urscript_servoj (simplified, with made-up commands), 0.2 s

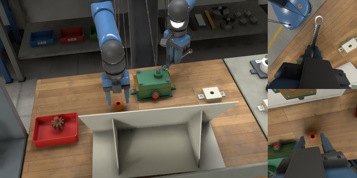R joints -10 27 64 0 -91 4, 589 -122 42, 0 0 -100, 11 -99 0, 56. L joints -17 1 108 0 -110 148, 418 110 88, 0 0 -100, 76 65 0, 13. Torso joints 818. Base. Camera 1353 -45 839, -72 -1 -70, 2 100 -4
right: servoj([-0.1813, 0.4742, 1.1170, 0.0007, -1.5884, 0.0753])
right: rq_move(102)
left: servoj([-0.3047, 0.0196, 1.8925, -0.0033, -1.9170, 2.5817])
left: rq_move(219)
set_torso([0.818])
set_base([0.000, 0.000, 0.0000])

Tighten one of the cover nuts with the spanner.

right: servoj([-0.1797, 0.4857, 1.0423, 0.0022, -1.5307, 0.0684])
left: servoj([-0.3056, 0.0299, 1.8799, -0.0024, -1.9145, 2.5813])
left: rq_move(254)
set_base([0.000, 0.000, -0.0003])
